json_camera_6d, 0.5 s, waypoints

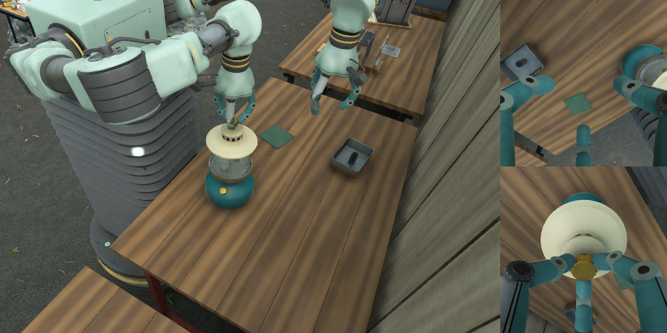R -43 -116 796, -8 67 73, 15 -72 68, 21, tips 0 -18 146, 17 10 146, -16 9 146. L 183 -159 781, -7 68 73, -64 53 -56, 72, tips 0 44 147, 38 -22 146, -38 -22 146. Base. Camera 790, 7 -68 -73
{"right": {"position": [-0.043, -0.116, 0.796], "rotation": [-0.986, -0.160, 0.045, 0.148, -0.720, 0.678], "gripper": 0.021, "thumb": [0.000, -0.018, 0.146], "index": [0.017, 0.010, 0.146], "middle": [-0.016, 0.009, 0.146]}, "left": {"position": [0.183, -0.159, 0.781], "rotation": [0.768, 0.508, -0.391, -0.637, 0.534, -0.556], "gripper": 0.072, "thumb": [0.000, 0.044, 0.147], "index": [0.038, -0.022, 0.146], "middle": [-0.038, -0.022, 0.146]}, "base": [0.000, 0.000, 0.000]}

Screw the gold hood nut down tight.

{"right": {"position": [-0.044, -0.117, 0.795], "rotation": [-0.640, -0.598, 0.483, 0.765, -0.431, 0.479], "gripper": 0.007, "thumb": [0.000, -0.007, 0.140], "index": [0.001, 0.002, 0.137], "middle": [-0.002, -0.002, 0.138]}, "left": {"position": [0.183, -0.159, 0.781], "rotation": [0.768, 0.508, -0.391, -0.637, 0.535, -0.555], "gripper": 0.073, "thumb": [0.000, 0.045, 0.147], "index": [0.038, -0.023, 0.146], "middle": [-0.039, -0.023, 0.146]}, "base": [0.000, 0.000, 0.000]}
